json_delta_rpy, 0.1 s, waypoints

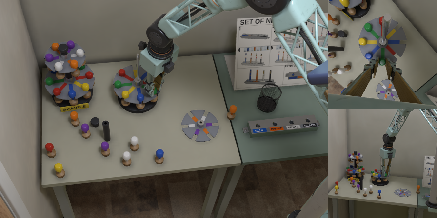R 613 579 910, 7 6 -100, 62 -78 0, 28. Camera -424 761 2296, 55 -12 -82, -15 -99 5

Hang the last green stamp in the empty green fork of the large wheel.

{"arm": {"position": {"x": -10.7, "y": 13.5, "z": -1.3}, "rotation": {"roll": 0.5, "pitch": -0.1, "yaw": -7.6}, "grip": 0.15}}
